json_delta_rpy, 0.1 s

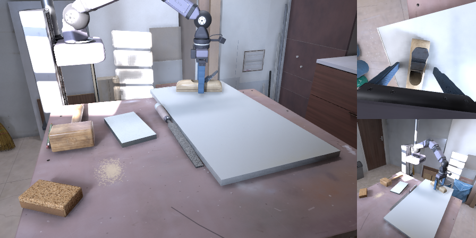R 537 -245 38, -1 0 -100, -34 -94 0, 117. Camera 106 -1276 402, 27 86 -43, 95 -31 -1

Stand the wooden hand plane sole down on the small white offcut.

{}
